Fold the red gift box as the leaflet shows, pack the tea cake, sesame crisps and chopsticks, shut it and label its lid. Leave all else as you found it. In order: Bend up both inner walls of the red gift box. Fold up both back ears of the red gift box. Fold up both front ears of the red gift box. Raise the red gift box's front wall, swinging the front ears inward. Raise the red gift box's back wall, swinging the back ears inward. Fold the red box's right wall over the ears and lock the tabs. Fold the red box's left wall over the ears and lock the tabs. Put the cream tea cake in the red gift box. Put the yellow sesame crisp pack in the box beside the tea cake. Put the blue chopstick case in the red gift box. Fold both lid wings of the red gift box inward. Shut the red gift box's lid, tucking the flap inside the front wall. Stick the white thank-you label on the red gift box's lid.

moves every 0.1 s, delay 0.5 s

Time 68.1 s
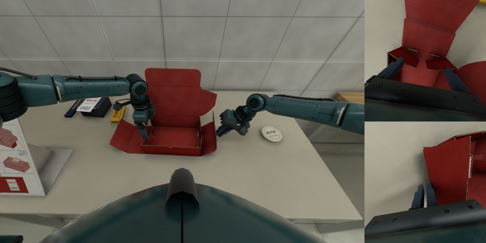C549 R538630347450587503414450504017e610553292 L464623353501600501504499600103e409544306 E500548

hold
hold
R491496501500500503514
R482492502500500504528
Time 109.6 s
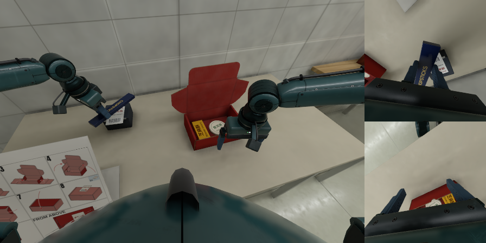C549 R547609316500600500400500500104e612526290 L431599348512598517420500560035e379532279 E500548

L528492484500513499500
L514496492500507499500
L505498498
L501500500
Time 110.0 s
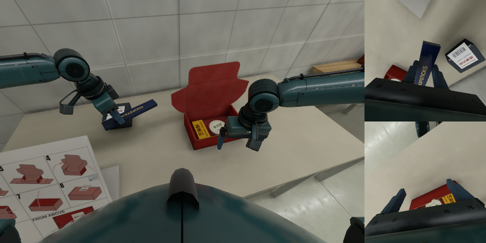C549 R547608316500600500400500500104e613526290 L450593337517598512445499584035e383528284 E500548

hold
hold
B500498501
B501494503
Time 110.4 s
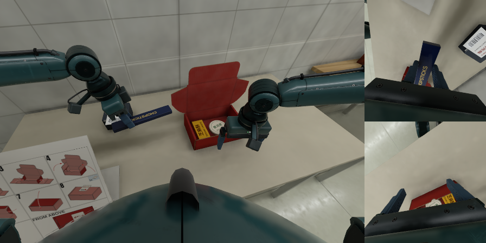C549 R547608316500600500400500500104e613526290 L458591333519598509457500590035e386528286 E500548

B502489506
B503485508
B503481510
B504477512
B504474514
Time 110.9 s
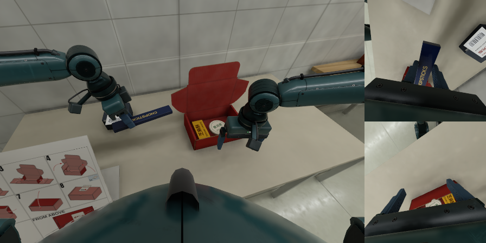C549 R547608316500600500400500500104e613526290 L458591333519598509456500590035e386528286 E500548

B505471516
B506468517
B506465518
B506464519
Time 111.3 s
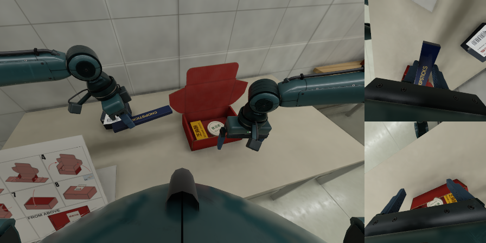C549 R547608316500600500400500500104e614526291 L458591333519598509456500590035e387528286 E500548

B506463520
B507462521
B507460521
B507461521
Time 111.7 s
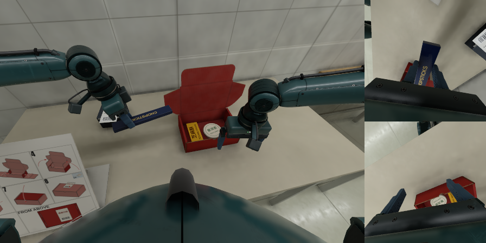C549 R547608316500600500400500500104e614526291 L458591333519598509456500590035e387528286 E500548

B507461521
B507462521
B506464519
B506466518
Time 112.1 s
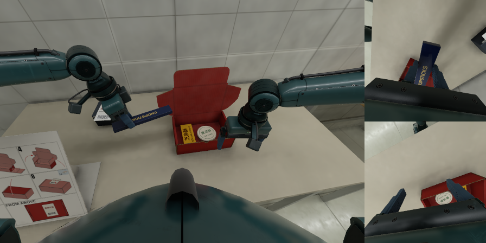C549 R547608316500600500400500500104e614526291 L458591333519598509456500590035e387528286 E500548

B506469517
B505472515
B504475513
B503479511
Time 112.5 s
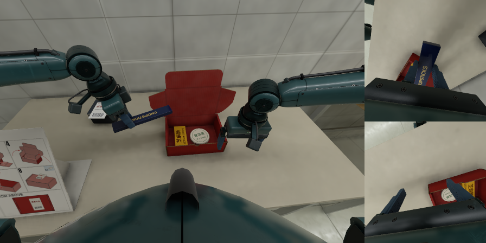C549 R547608316500600500400500500104e614526291 L458591333519598509456500590035e387528286 E500548

B503482510
B503486508
B502490505
B501495503
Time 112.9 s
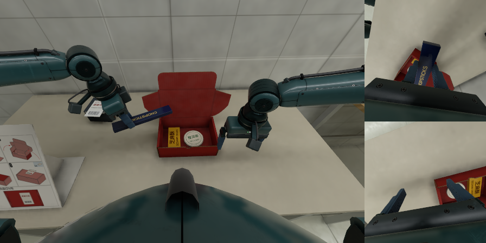C549 R547608316500600500400500500104e613526291 L458591333519598509456500590035e386528286 E500548

hold
hold
hold
hold
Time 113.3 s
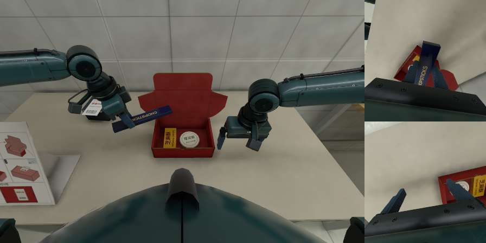C549 R547608316500600500400500500104e613526290 L458591333519598509456500590035e386528286 E500548

L513507504
L526515509
L537522512
L543525514
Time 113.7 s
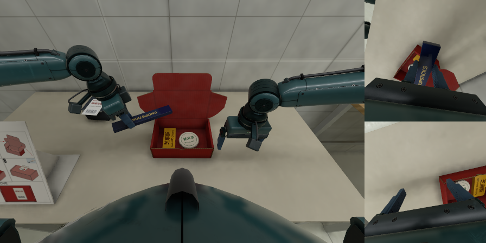C549 R547608316500600500400500500104e613526290 L458591333519598509456500590035e386528286 E500548

L545526514e540509531
L544527514e542509528
L539531513e539514523
L533538511
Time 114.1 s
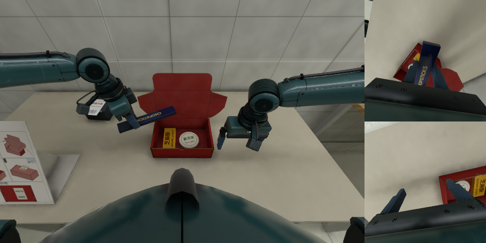C549 R547608316500600500400500500104e613526290 L465595335519598509456500590035e393529294 E500548

L520545506
L509549503501500500500
L502543501
L500531500
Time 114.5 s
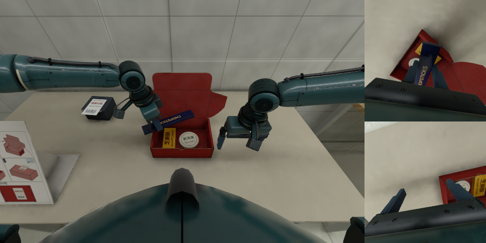C549 R547608316500600500400500500104e613526290 L484607341519598509456500590035e410534306 E500548

L500520500
L499514500
L499508500
L500504500500500500513
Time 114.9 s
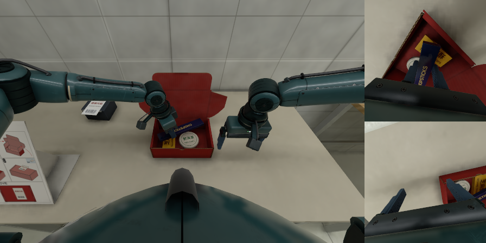C549 R547608316500600500400500500104e613526290 L491625344519598509456500590035e418545309 E500548

L500501500
hold
hold
hold
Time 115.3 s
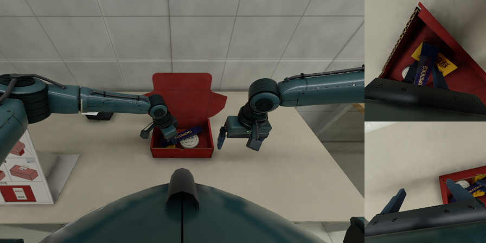C549 R547608316500600500400500500104e613526290 L491634344519598509456500590035e419549309 E500548

L500500500
hold
hold
R502497508503493503460 L500485500e499489501
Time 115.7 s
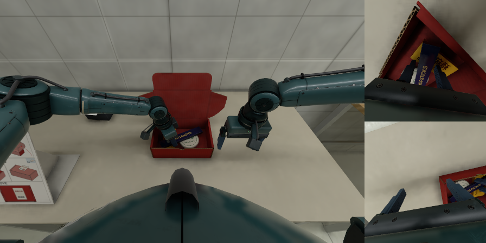C549 R547608316500600500400500500104e613526290 L491634344519598509456500590048e419549309 E500548

R505495516506485505460 L500468500e496480501
R507493522508480507460 L500455501e491473499
R507492524508478508460 L497452500500501499497e487474497
R507491525509477508464 L487453500501504496500
R507492524509476508500 L475459499501507492500
R506492522509475509500 L464468498502510489500
R506492522510475509500 L458475498503512487500
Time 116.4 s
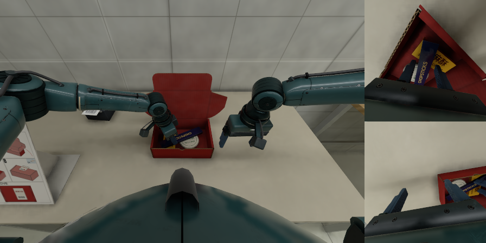C549 R548607320495600505401495486086e616527286 L491626344519598509456500590048e417543309 E500548

R507492522510476509500 L455479499503513486500
R506492522509476508500e504505495 L455481502503513486500e459506464
R506492521509476508500e502505498 L456484511503512487500e471506471
R506492521510476508500e501507500 L458486520503511488500e483506482
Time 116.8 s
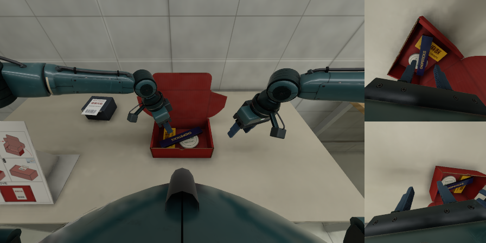C549 R551603331479597512413487453050e621529280 L484607343527596509463501593045e402536302 E500548

R507492521510476509500 L459487526503510489500
R507492521509475509500 L462488530503510490500
R507492521509475508500 L473493536502508492500
R506492524510476508500 L488497540502507493495
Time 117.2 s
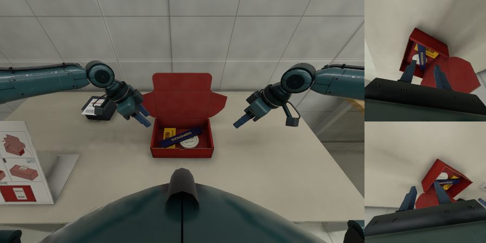C549 R553600340462591514436485424045e624533277 L465598344547588507481503598045e385539287 E500548

R502493530509478508500 L513507533
R495496534507481507495 L532516521
R478505530505488504500e469507532 L535518510e520504518
R465515522 L526514503500500500480e512503509
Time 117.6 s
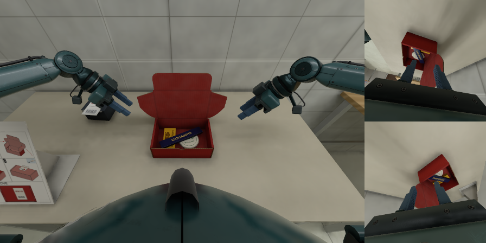C549 R556597349446584509468490406045e622537280 L449593355561580502495501600045e385543287 E500548

R465517512 L512506500
R474514504500500500480 L504503500
R486508501
hold
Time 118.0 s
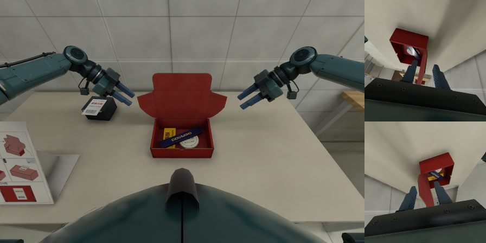C549 R555594361436577500498499400040e612541291 L455596367565576500500500600040e395546297 E500548

L500500499
hold
hold
hold
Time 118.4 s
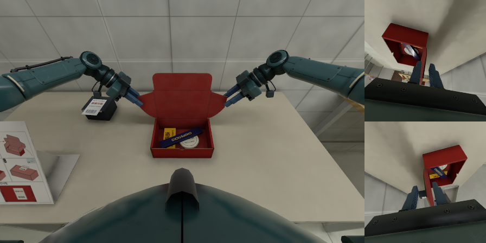C549 R542600365435576499501500400027e606544297 L460599367565576500500500600020e397547298 E500548

hold
hold
L499499500
hold
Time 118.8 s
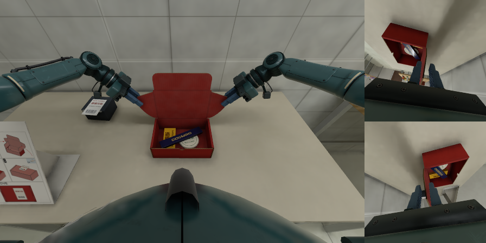C549 R542601365435576500500500400020e606544297 L460599367565576500500500600020e397547298 E500548

hold
hold
R500500500500500500480 L500500500500500500480
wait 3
R500500500
hold
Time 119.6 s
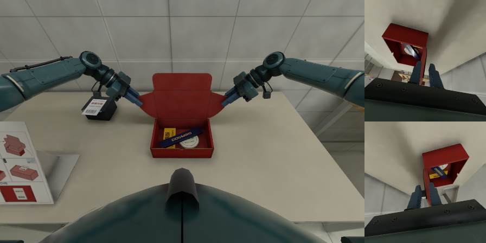C549 R542601365435576500500500400018e606544297 L460599367565576500500500600019e397547297 E500548

hold
hold
R500500498498508500504 L501500498498492501504
R500500496496516499500 L502500496496484501500
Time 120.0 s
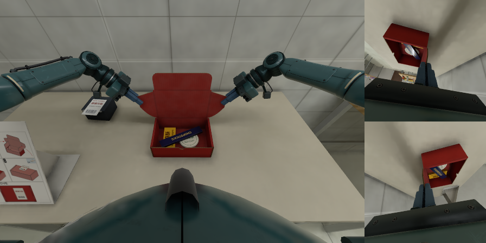C549 R542601365435576500500500400002e606544297 L460599367565576500500500600002e397547297 E500548

R499499493496522499500 L503500493495478501500
R498499492495525499500e517484486 L504500491495475501500
R496498492495526498500 L505499491495474502500
R494498493495526498500e505488496 L505499491495474502500e490482491
R493499492497526497500e504479495 L506500491497474502500
R492500490500525498500e500470497 L507500490499475503500
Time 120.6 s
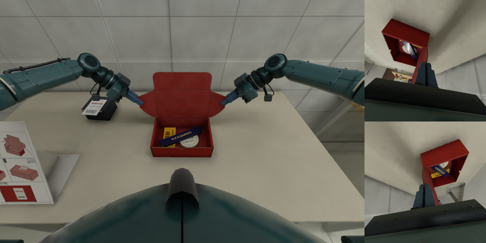C549 R542601364437577509481496402002e611542293 L460599366563577509481504598002e392546294 E500548

R492500489502522498500e497471499 L507501489501478502500
R492501489502520498500e496482501 L507502489502480502500e499494497
R492502490502520499500e498497502 L508502490502480501500e501503499
R491503490502522499500e500514503 L509503490502478501500
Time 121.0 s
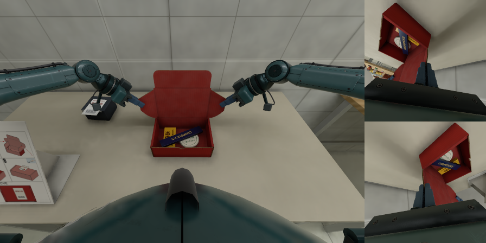C549 R540601361446580528445492417003e615535289 L462599362554579529445507583003e386539289 E500548

R490503491503523499500e497520507 L510503491503477501500
R489503492503524500500 L511504492503476501500
R489504493504524500500 L511504493504476500500
R489505493506524501500 L511506492506476500500
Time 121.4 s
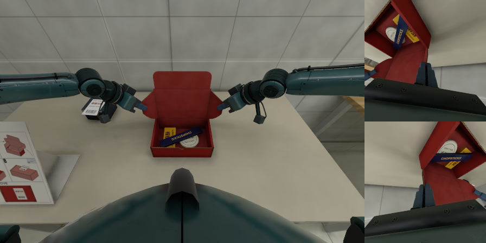C549 R537600356460579547422497438003e614527288 L465598357540579547422502563003e385535287 E500548

R489507492508524501500 L511507492508476499500
R489509492510522502500 L510509492510478498500
R491511491513519503500e472524518 L509510491513482498500e526523517
R495513490516512502500 L505513490516488498500e520524510
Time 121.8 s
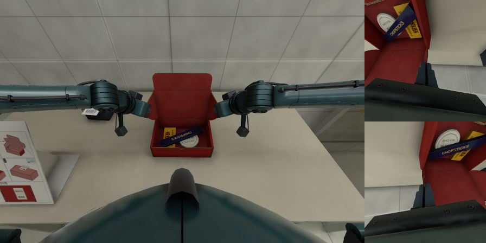C549 R533600352479575562405501468003e611534293 L469599354521575562405499532003e390539292 E500548

R498516489519506501500 L502515489519494499500e514527504
R500517490520502500500 L500516489521498500500
R501518490520501500500 L500517490521499501500
R501517492519501500500 L500516492518500501500
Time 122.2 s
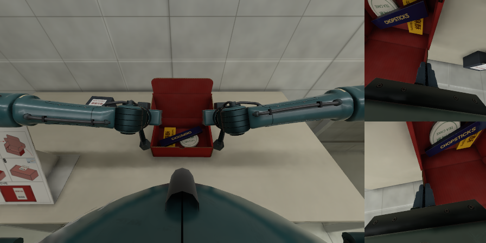C549 R529603348499563577400500499003e600543301 L473601349501563577400500502003e400548300 E500548

R501515494516501500500 L500514494516500501500
R501513495513501499500e493528493 L500511495513500500500
R501510497509501499500e497523492 L500508497509500500500
R501506498505501500500 L500504498505500500500
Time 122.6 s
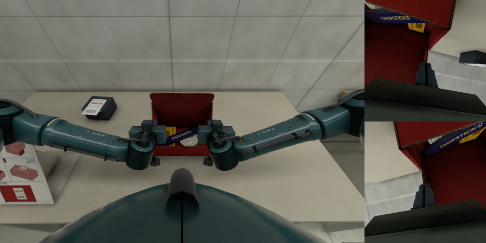C549 R528609343502538592400498503003e595556303 L474607345498538593400502497003e405560300 E500548

hold
hold
R501501500499500499513
hold
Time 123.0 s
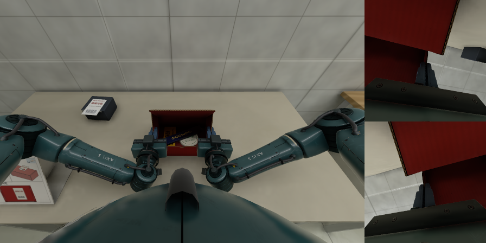C549 R528614341502519598400498502002e591567300 L474613342498519598400502498003e409568299 E500548

hold
hold
hold
R501499495495500500500e507500496
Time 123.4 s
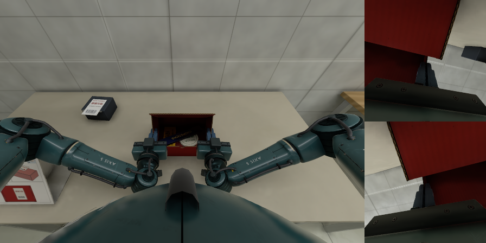C549 R528614341502517598400497502008e591568300 L474613342498517599400503498003e409569299 E500548

R500497486487498499500e516498492
R501495481480498498500
R503494480475499499500
R514492487472498499500
R530489498471497497540e541457484
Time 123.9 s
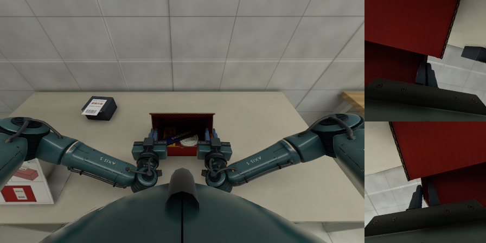C549 R528615340502518598400498502015e592568299 L474613342498518598400502498002e409569299 E500548

R535482506474493494540e540448480
R528475508477488490540
R516469505481484488535
R507464502485481487500
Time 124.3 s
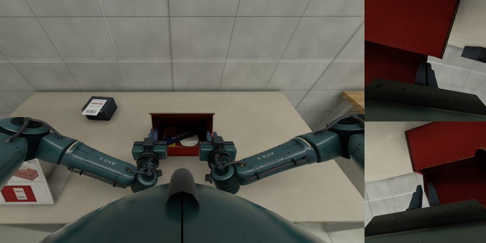C549 R529613333501547588400500501015e602561296 L474613342498517598400502498002e409569299 E500548

R502463500487478486500
R501461500488477485500
R498464501488477485500e495467501
R493467501488477486500
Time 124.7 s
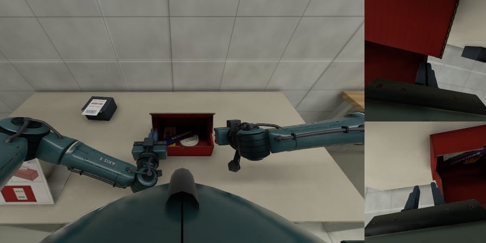C549 R541604335499575566401510486038e615541289 L474613342498517598400502498003e409569299 E500548

R486472504488476488500
R478480507488475490500
R471488510489474492500
R465492512489474493500
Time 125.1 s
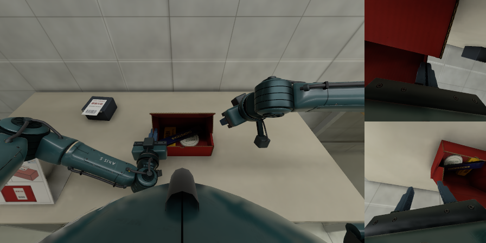C549 R543588335497586551414524455060e616527287 L474613342498517598400502498003e409569299 E500548

R463495512488474494500
R462495512488474494500
R462497512489474494500
R461501512489474494500e451501521
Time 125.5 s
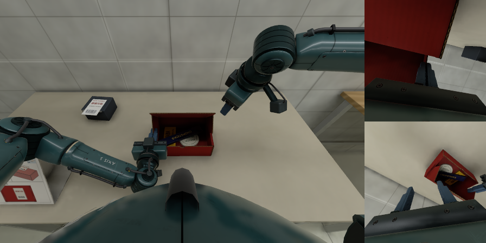C549 R536577338497594534440526424060e606520294 L474613342498517598400502498003e409569299 E500548

R467513508492480496500e458507517
R477526503496489498500e474512511
R489530498499496499500
R496524493
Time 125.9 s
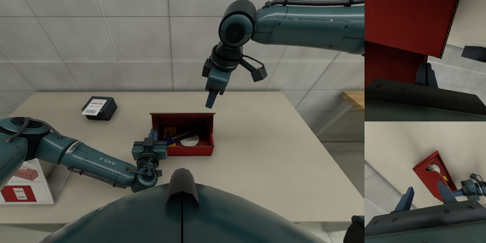C549 R520575343497599516475515404060e589519305 L474613342498517598400502498003e409569299 E500548

R499519492
R501518493500500500500
R501521494
R501522495
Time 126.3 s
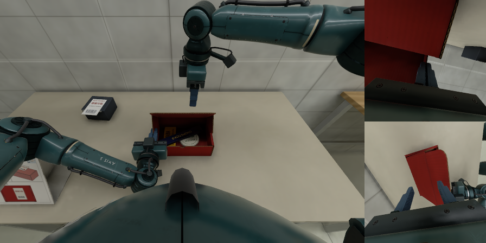C549 R509582345500600505499505400060e576523310 L474613342498517598400502498003e409569299 E500548

R501520499
R501519502
R501517505
R501516508501500500485
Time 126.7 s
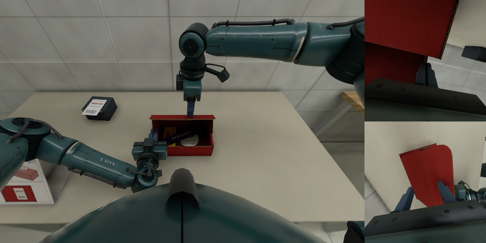C549 R508589342500600505500505400060e577527311 L474613342498517599400502498003e409569299 E500548

R501515508
R501513506502501500477
R501510505507501500500e500498500
R501508505513501500500
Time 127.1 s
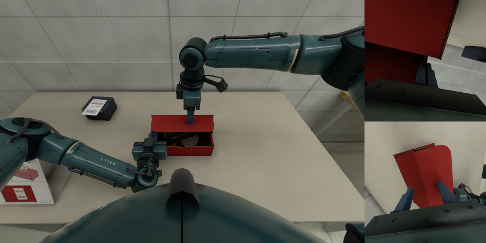C549 R508596341500600504500504400060e577530311 L474613342498517599400502498003e409569299 E500548

R502505506513500500500
hold
hold
R501501501
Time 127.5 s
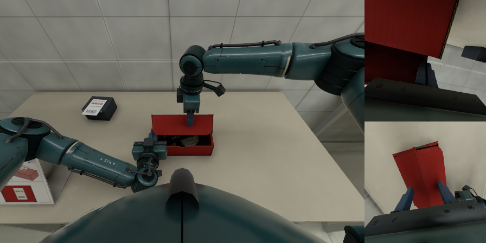C549 R508600343500600505500505400060e576532311 L474613342498517599400502498003e409569299 E500548

hold
hold
L501500500500500500513
hold
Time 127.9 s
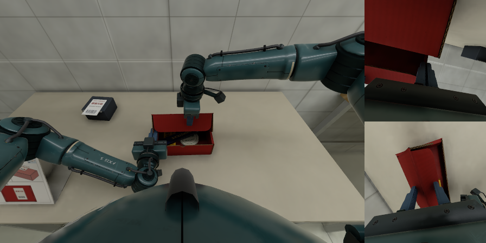C549 R508602344499598518500518402039e578530311 L474613342498517598400502497003e409569299 E500548

hold
hold
L500500498498500500500
L502498491491500501500
L503495484483500501500
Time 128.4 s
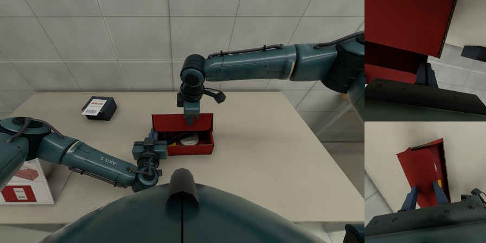C549 R508602344500598518500518402039e578530311 L474613342497517598400501497011e410569299 E500548

L500495481477499500500
L493494482473500500500
L479492491472502502500
R501502501502500499500 L466488500472503503514e458458482
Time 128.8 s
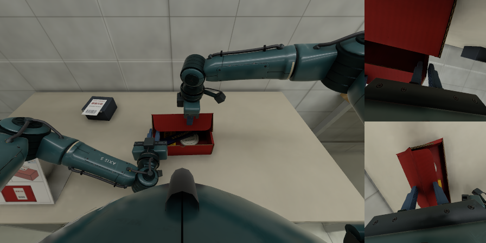C549 R508602344500598518500518402039e578530311 L475613341497523597400501497016e409568299 E500548

R502506499507499499500 L463486502473504504500e460454479
R503512497513497500500 L468484498473505504500
R503517494517498500500 L475483491472506503500
R502520492519500500500 L480484487473505502500
